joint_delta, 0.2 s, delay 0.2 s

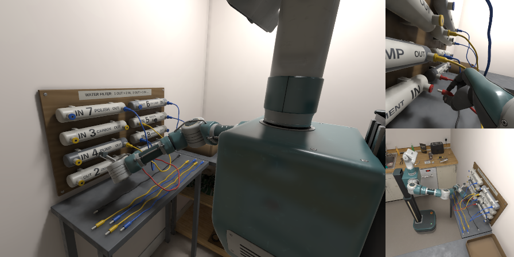R joints 81 13 -112 68 25 -105 151, 699 -147 93, 59 -39 -71, 8 -85 52, 1, tips 17 35 124, 16 59 125, 6 45 63, -10 43 56, -22 41 51. Torso joints 692. Base. Camera 7 312 505, 58 -77 -27, -79 -61 5

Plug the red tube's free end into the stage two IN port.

R498493502482498511493499t500511496i502491497m500500500r500500500l501500500 B500500500
